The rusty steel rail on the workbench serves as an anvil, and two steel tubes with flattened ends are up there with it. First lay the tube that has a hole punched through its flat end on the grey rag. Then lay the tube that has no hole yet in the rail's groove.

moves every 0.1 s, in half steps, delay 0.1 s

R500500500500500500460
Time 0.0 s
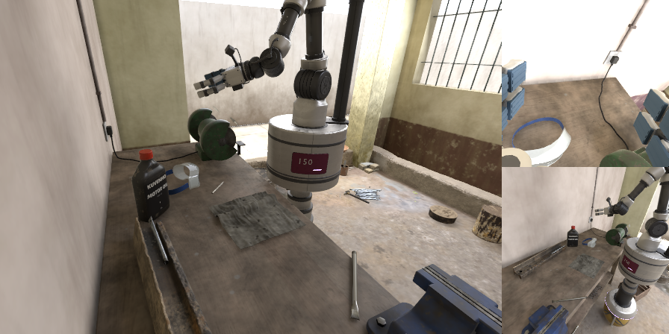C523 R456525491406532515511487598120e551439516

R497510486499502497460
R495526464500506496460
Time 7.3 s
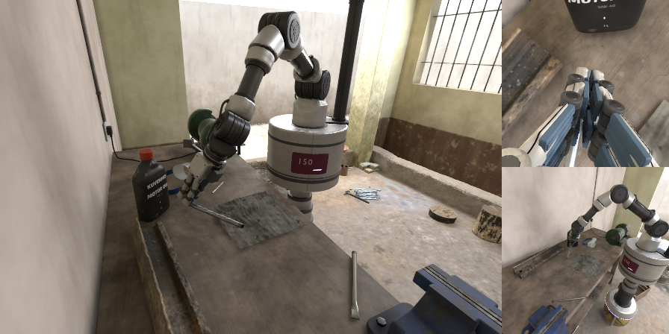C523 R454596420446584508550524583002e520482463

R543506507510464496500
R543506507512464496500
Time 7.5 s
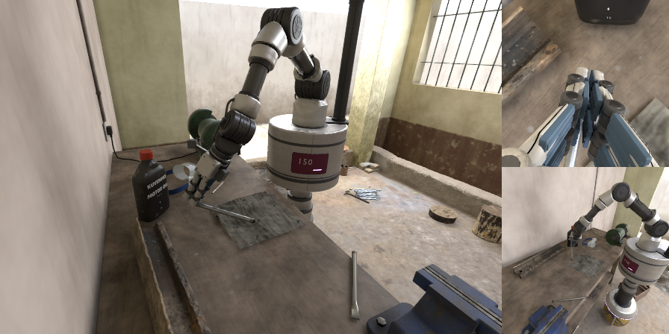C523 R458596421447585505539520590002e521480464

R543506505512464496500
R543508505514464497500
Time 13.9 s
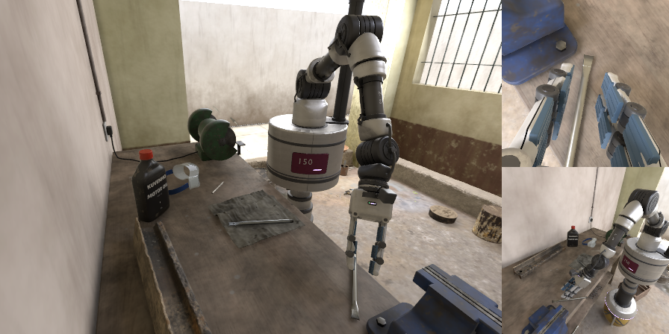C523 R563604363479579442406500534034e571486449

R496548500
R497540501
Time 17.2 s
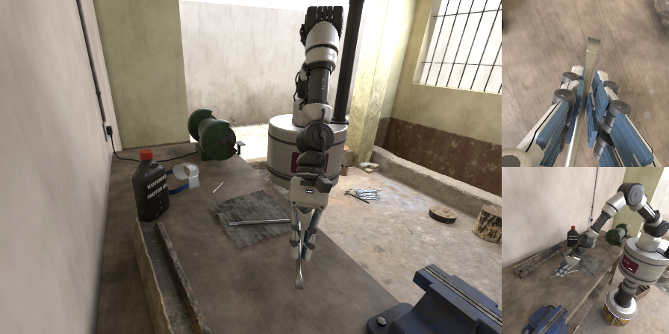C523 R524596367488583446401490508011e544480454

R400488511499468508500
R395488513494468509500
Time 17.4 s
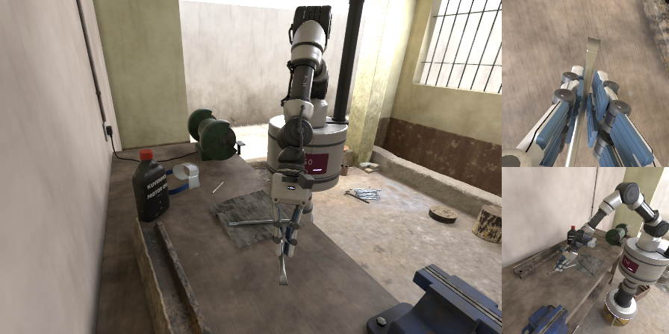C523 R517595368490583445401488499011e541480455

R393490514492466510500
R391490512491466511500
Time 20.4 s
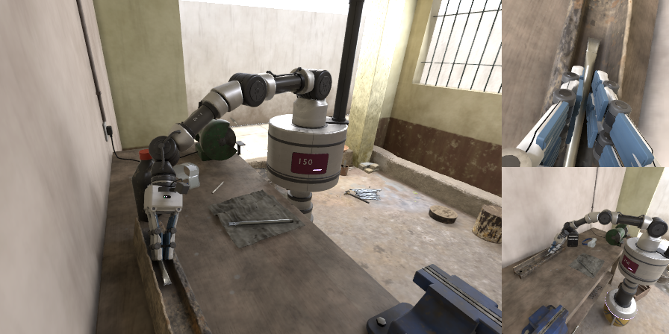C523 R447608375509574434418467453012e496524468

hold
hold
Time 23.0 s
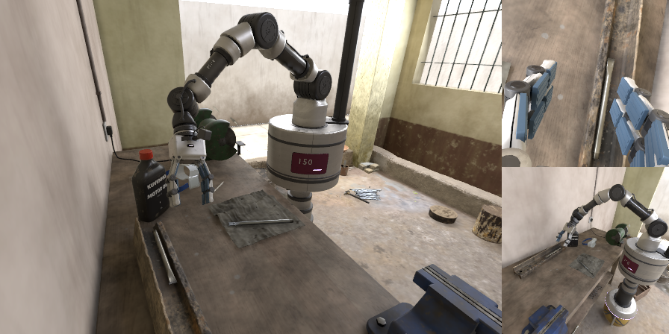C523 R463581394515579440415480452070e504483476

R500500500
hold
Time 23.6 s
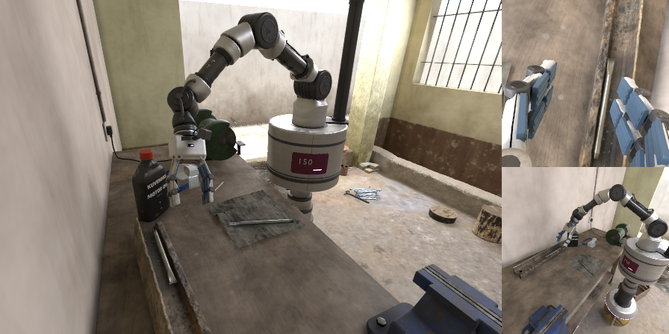C523 R463581394515579440415480452070e504483476

hold
hold
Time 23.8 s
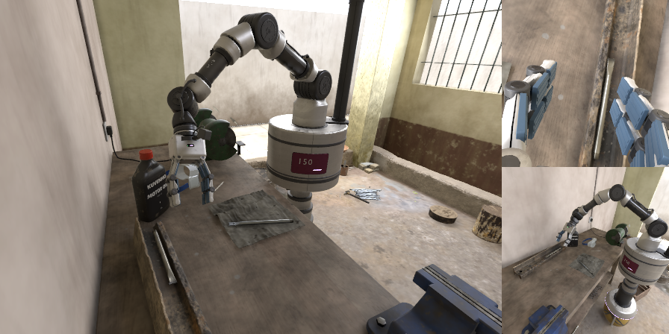C523 R463581394515579440415480452070e504483476

done
